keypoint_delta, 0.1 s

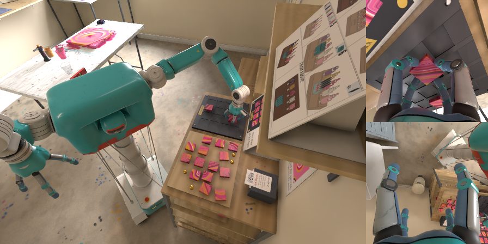R -421 513 237, 1 100 1, 83 -1 56, 126, tips 0 -73 123, 72 0 123, 0 72 123, -72 0 123. L 272 872 753, -2 100 5, -23 5 -97, 45, tips 0 29 123, 30 0 123, 0 -30 123, -29 0 122. Base. Camera 1781, -3 76 64, 100 4 0

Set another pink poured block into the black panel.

R500500500 L523508509498500519502501487t500489496i487500496m500515495r512500496
